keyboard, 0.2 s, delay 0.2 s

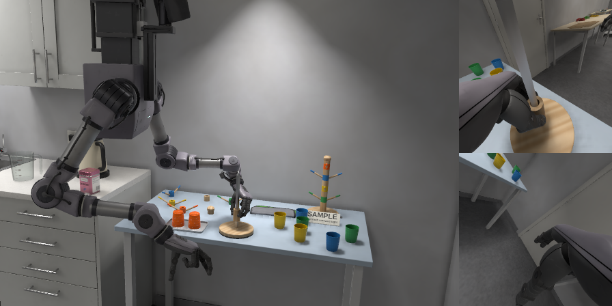R -104 653 1166, 16 97 -18, 98 -13 17, 96, tips 15 -12 123, 26 105 124, 5 106 125, -11 40 66, -27 37 59. L 54 679 1761, -26 90 -34, -76 2 65, 23, tips 16 -27 125, 22 -65 125, 5 -66 125, -12 -43 56, -28 -40 51. Base. Camera 1568, 1 22 98, 100 -3 0

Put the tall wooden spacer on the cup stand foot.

L> f6 x15 thumb -1 0 -1
